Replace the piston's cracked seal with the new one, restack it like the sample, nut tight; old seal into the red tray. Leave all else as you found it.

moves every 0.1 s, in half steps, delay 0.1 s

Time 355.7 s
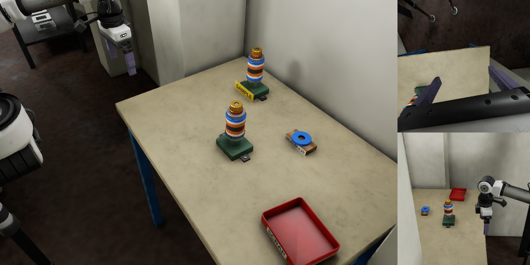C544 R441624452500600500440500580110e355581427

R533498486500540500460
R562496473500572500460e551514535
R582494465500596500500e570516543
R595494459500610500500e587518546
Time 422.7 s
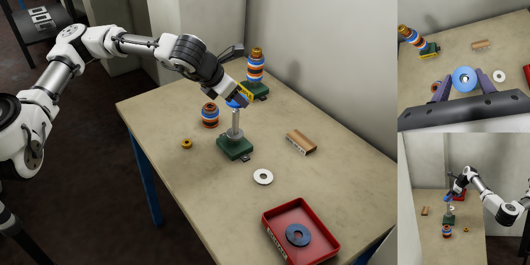C544 R524633418553579531551500414056e415602445

R502536501
R500538500
R500534500
R498532499
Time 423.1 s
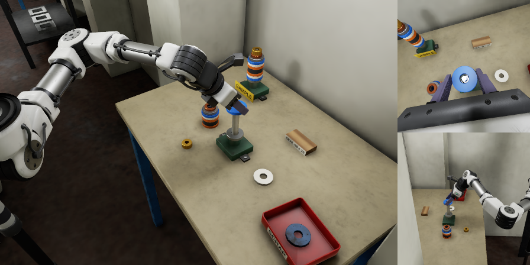C544 R524640418553579531551499414056e415606445

R500540500
R502560501
R500572500
R500578500
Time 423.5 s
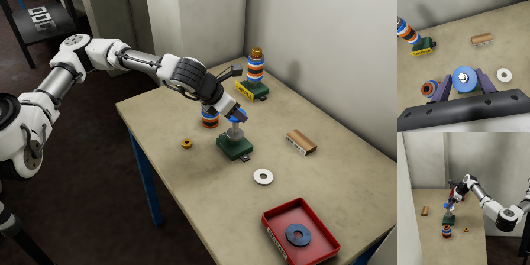C544 R524648418554578531551500414056e414611446

R500574500
R500566500
R500554500
R500542500
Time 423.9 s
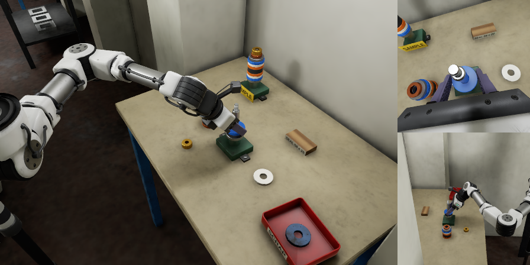C544 R524660418554578531551500414055e414617446

R500528500
hold
hold
R500510500
R500504500498500503520e502490504
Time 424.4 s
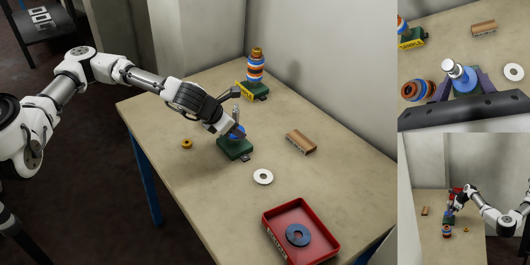C544 R524661418554578532551500414056e414618446

hold
hold
hold
hold
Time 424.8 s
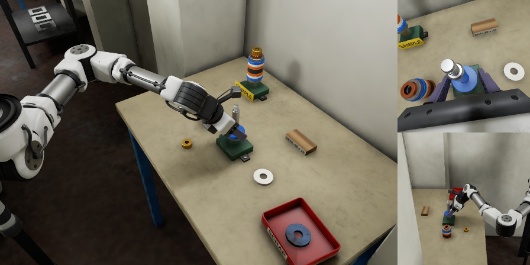C544 R524662418553579531551500414076e414617446

hold
R497498498
R480492490
R463484476
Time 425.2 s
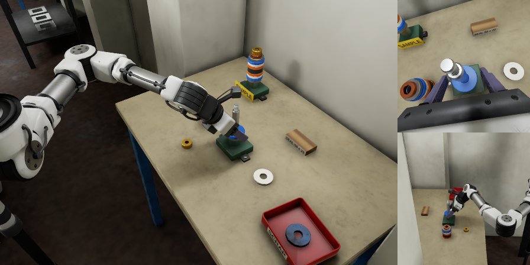C544 R523661417553579531551500414076e413617446

R462480459
R481484445500500500503
R520498432
R555510426
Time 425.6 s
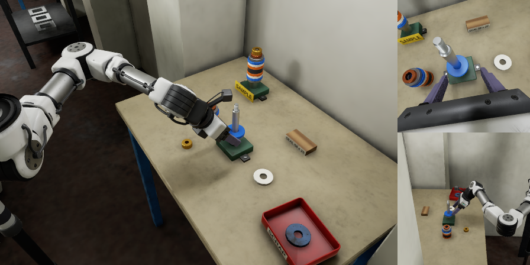C544 R519658406553579531551500414076e417615445

R576518423
R580520423
R574528433
R565536447
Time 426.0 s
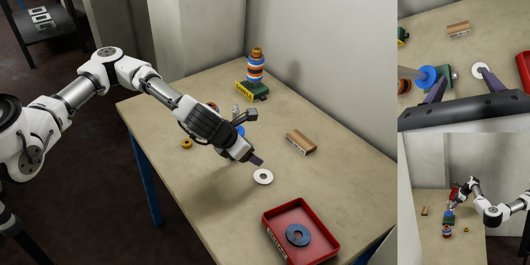C544 R535663391553579531551500414079e440617438

R548544469
R529544488
R513530499
hold
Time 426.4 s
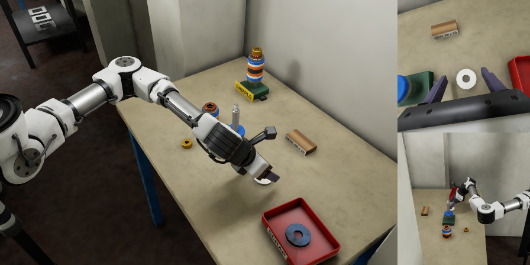C544 R542671387553579531551500414079e447622434

hold
hold
R502514501500500500493
R502528501
R500534500
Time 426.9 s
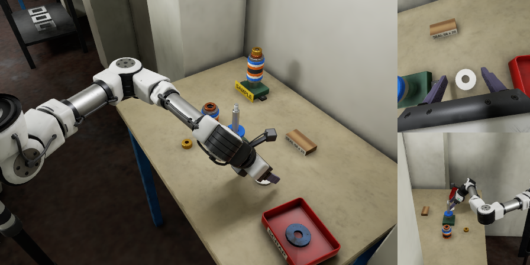C544 R542673387553579531551500414079e447623433

R500530500
R500518500
hold
hold
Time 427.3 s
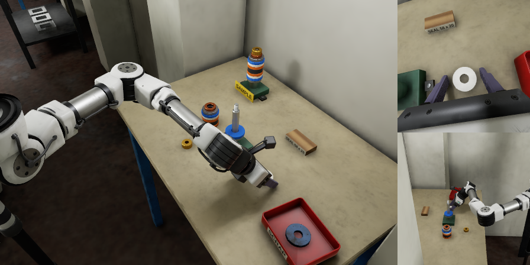C544 R542678387553579531551500414072e447625433

R500500500500500500460
R500500500500500500460
R500500500500500500460
hold
R500500500500500500460
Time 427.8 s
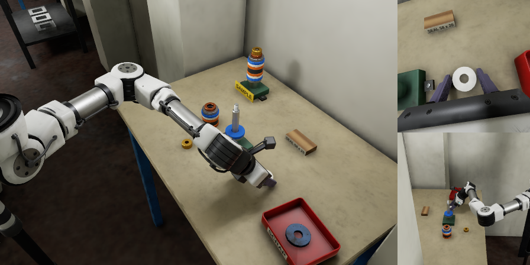C544 R542678387553579531551500414054e447625433

R500500500500500500490
R500500500500500500490
R499500502500500500490
hold
R500500500
hold
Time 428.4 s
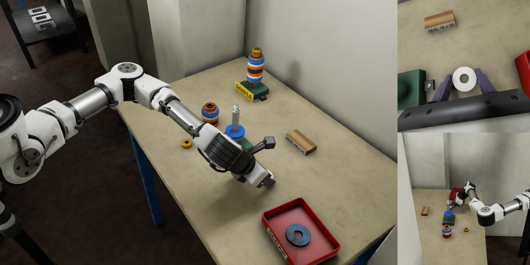C544 R542678387553579531551500414053e446625433

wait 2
R500476500e502478501
R500448500e501468503
R500416500e500452504
R498398503e497448505
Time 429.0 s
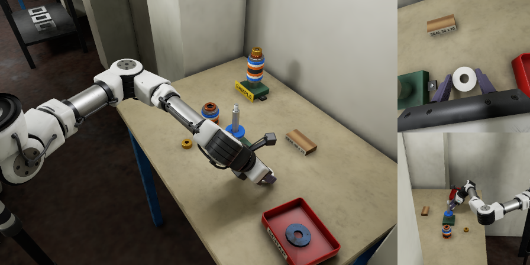C544 R542671387553579531551500414053e447620434

R494386513
R487386525
R474396545
R463406562
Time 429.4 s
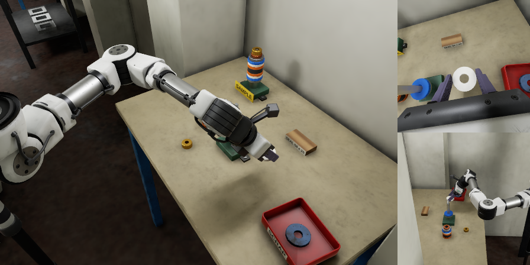C544 R540648390553579531551500414053e442609436

R456418576
R453432581
R455456578
R459478571e430496520
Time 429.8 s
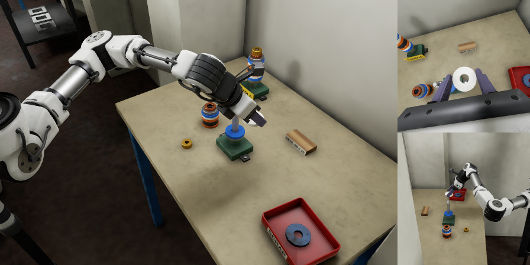C544 R531632406553579531550499414053e426604442

R467498559e440506516
R473508547e452510512
R483508527
R494504510502500501500
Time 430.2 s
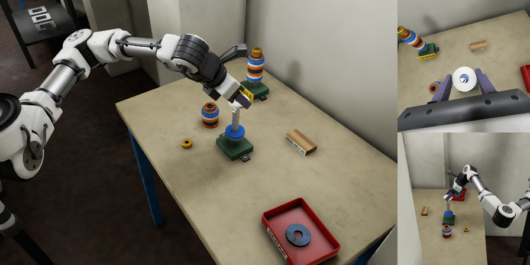C544 R524632417553579531551499414053e416606445

R500502500
hold
R500502500
R500512500
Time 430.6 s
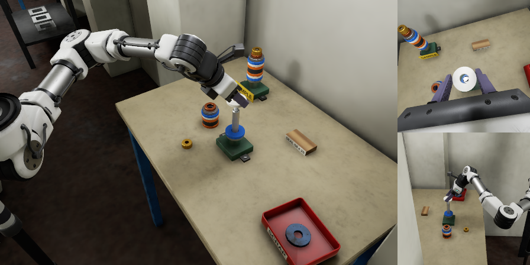C544 R524632418553579531550500414053e416606445

R500526500
R500536500
R500538500
R500536500
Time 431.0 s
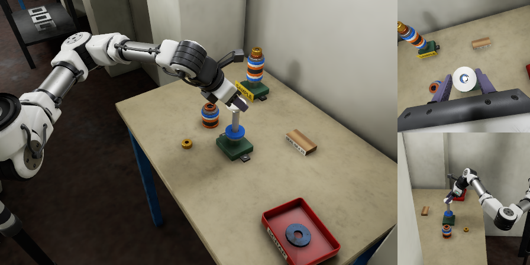C544 R524638418553579531551500414053e416609445

R500534500
R500544500500500500500
R500558500
R500566500
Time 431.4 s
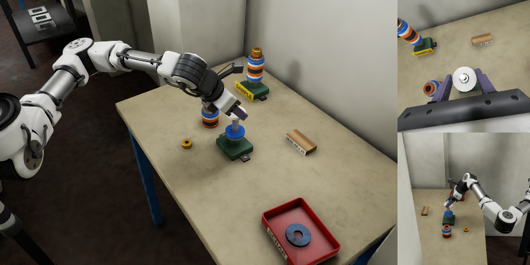C544 R524646418553579531550500414053e415614446

R500564500
R500552500
R500536500
R500518500
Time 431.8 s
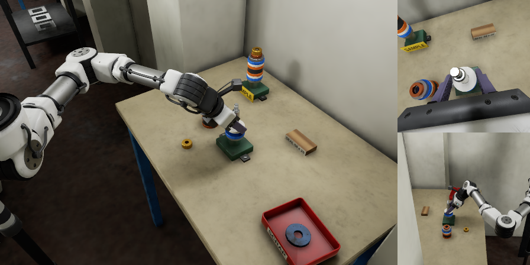C544 R524658418553579531550500414053e415621445

R500506500
hold
hold
R500500500
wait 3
R500500500500500500522
hold
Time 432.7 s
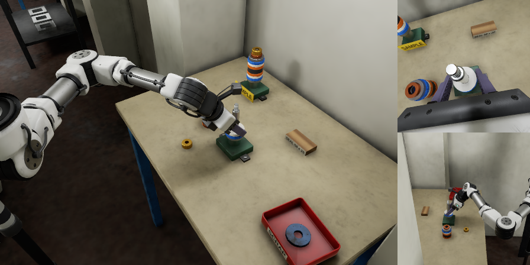C544 R524659418553579531550500414053e415621445

hold
hold
hold
hold
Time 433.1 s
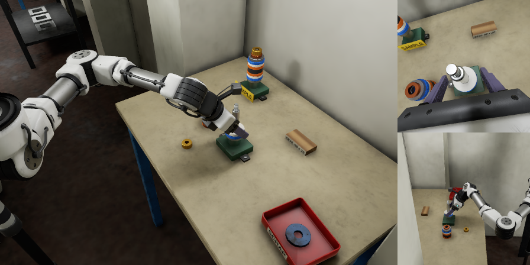C544 R524659418553579531550500414075e415621445

R493498496
R474492485
R453486481
R434486488
R422492510500500500503
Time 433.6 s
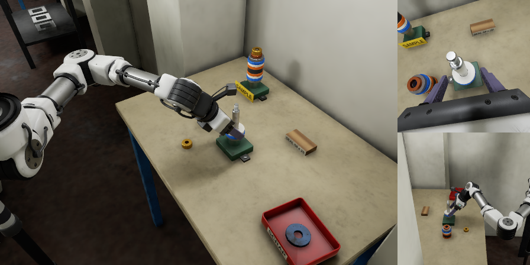C544 R517657415553579531550500414075e408620446

R421506542
R424520570
R427526581
R435528579
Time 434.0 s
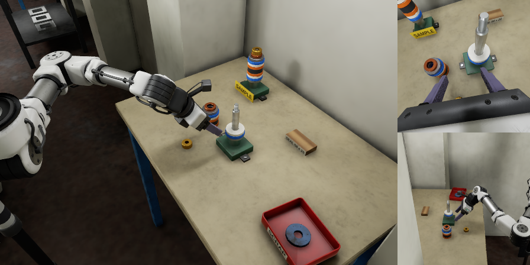C544 R502659425553579531550500414079e385623445

R451532569
R473536556
R496538540
R508534524
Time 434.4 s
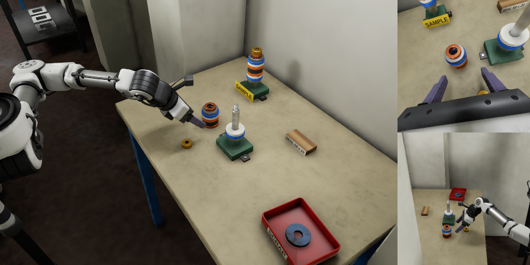C544 R493666438553579531550500414078e374627442

R508520510
R503506502
hold
hold
